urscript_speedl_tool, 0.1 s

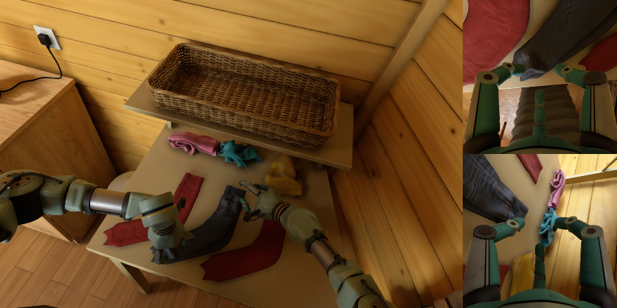R 110 774 455, -52 48 71, 31 -66 68, 55, tips 0 -36 146, 31 18 147, -31 18 146. L -118 808 278, 3 100 -1, 99 -3 14, 55, tips 0 35 146, 31 -18 146, -31 -18 146. Base. Camera 874, 6 79 61, 100 -7 0

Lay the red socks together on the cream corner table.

speedl(in_tool([-0.092, -0.055, -0.090, 0.55, -0.06, -0.57]), a=5) # right
rq_move(156) # right
set_thumb([0.000, 0.000, 0.000]) # right
set_index([0.000, 0.000, 0.000]) # right
set_middle([0.000, 0.000, 0.000]) # right
speedl(in_tool([0.000, 0.000, 0.000, 0.00, 0.00, 0.00]), a=5) # left
rq_move(155) # left
set_thumb([0.000, 0.000, 0.000]) # left
set_index([0.000, 0.000, 0.000]) # left
set_middle([0.000, 0.000, 0.000]) # left
set_base([0.000, 0.000, 0.00])
